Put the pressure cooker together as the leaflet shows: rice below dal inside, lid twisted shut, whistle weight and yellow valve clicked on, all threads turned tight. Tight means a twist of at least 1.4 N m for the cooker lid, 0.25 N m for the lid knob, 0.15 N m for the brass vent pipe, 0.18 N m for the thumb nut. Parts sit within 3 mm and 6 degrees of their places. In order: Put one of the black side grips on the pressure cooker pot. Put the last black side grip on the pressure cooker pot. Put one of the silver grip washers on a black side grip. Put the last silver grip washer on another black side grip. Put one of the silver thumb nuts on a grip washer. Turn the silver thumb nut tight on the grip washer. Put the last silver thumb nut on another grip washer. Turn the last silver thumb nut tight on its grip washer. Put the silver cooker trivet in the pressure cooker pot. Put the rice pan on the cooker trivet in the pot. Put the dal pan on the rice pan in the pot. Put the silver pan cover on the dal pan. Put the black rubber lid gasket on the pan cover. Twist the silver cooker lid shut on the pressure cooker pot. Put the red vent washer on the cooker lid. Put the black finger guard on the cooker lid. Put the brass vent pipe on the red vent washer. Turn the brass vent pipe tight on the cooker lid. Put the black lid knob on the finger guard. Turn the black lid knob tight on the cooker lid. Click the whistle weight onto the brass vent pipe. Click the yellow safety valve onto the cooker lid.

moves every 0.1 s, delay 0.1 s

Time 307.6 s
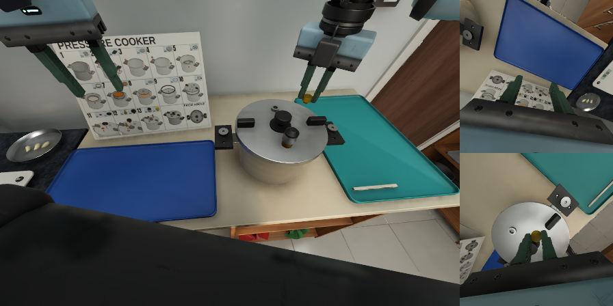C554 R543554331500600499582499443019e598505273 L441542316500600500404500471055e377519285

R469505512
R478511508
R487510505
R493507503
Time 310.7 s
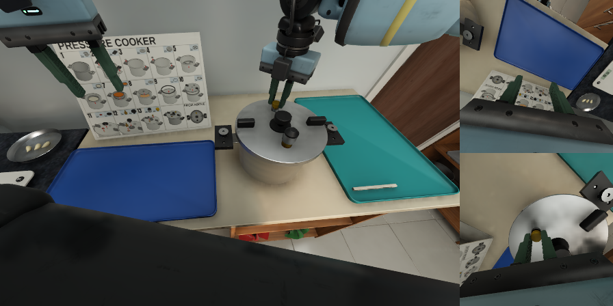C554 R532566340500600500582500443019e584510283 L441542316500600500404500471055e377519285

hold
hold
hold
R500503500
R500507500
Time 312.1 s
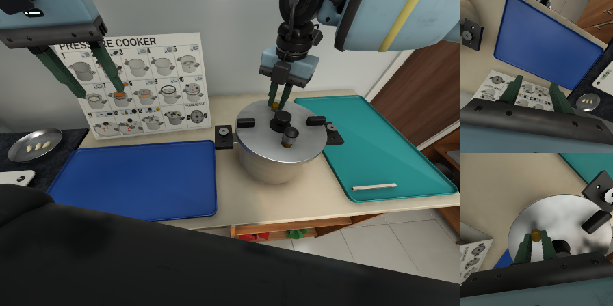C554 R532567341500600501582501443019e584511283 L441542316500600500404500471055e377519285

R500507499
R500506499
hold
hold
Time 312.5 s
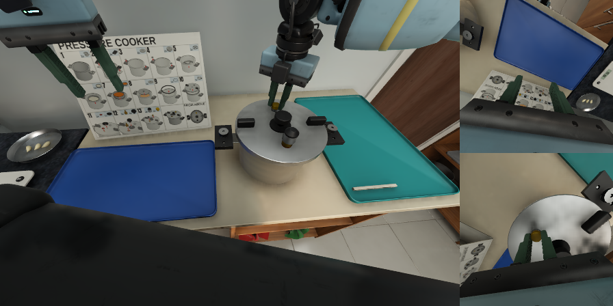C554 R532567340500600501582500443019e584511283 L441542316500600500404500471055e377519285

R500506500499500500509
hold
R500503500499500500509
R500501500499500500509
R500499500
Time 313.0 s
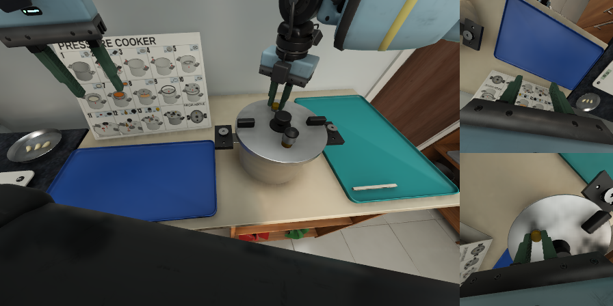C554 R532567340500600500582500443020e584511283 L441542316500600500404500471055e377519285

R500497500
R500497500500500500509
hold
R500497500
hold
R500497500500500500509
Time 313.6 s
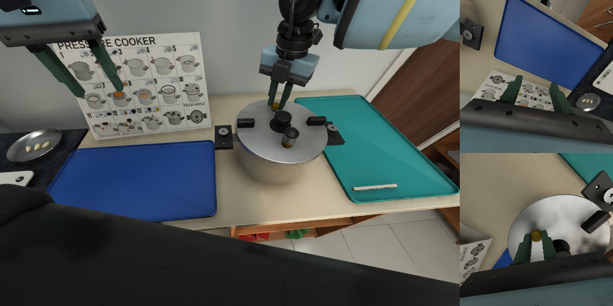C554 R532567340500600500582500443021e584511283 L441542316500600500404500471055e377519284

hold
hold
hold
hold
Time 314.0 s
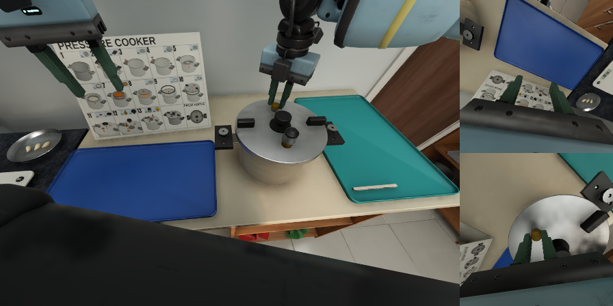C554 R532566340500600500582500443020e584511283 L441542316500600500404500471055e377519285

R500500499500500500510
hold
hold
hold
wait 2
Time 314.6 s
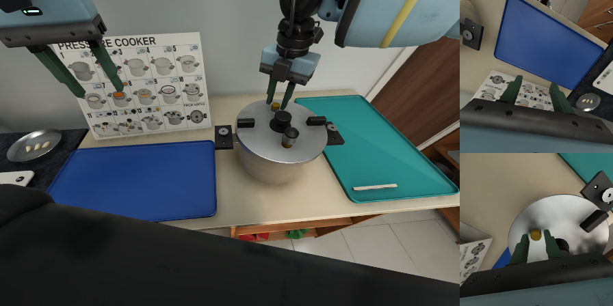C554 R532566340500600500582500443030e584511283 L441542316500600500404500471055e377519285

R500493500
R501485500
R506478495
R513476488
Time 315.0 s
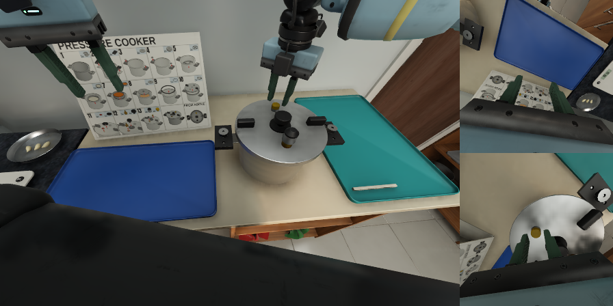C554 R533562340500600500582500443030e584510282 L441542316500600500404500471055e377519285

R526478478
R537482468e541484472
R544484462500500500500
R545483460
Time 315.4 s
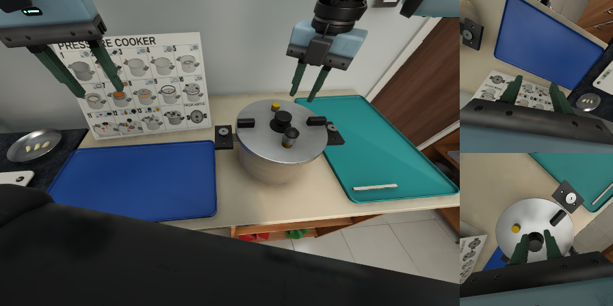C554 R545553329500600500582500443030e595504275 L441542316500600500404500471055e377519285

R545483460
R544483462
R537487468
R528490475
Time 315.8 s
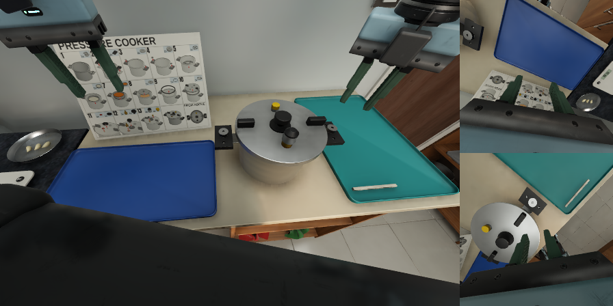C554 R564546313500600501582501443030e614502259 L441542316500600500404500471055e377519285

R517493485
R509496492
R504499496
R503499498
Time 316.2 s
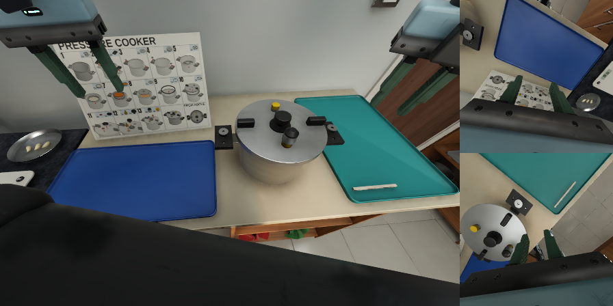C554 R570544307500600500583500444030e621503251 L441542316500600500404500471055e377519285

hold
hold
hold
hold
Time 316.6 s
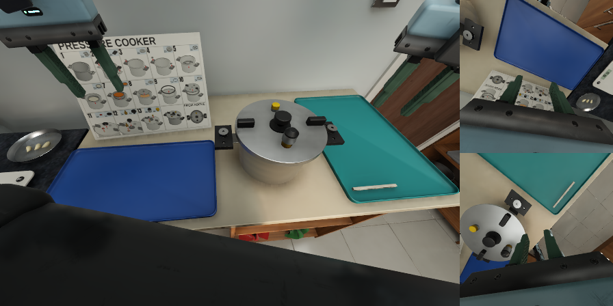C554 R571543306500600500583500444030e622503250 L441542316500600500404500471055e377519285

hold
hold
hold
hold
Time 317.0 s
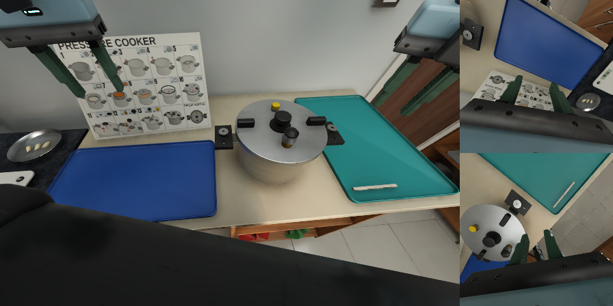C554 R571543306500600500583500444030e622503250 L441542316500600500404500471055e377519285

hold
hold
hold
hold
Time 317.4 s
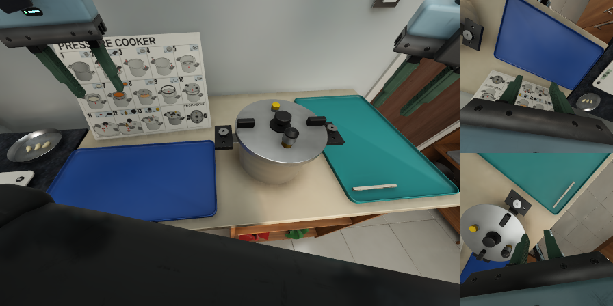C554 R571543306500600500583500444030e622503250 L441542316500600500404500471055e377519285

done
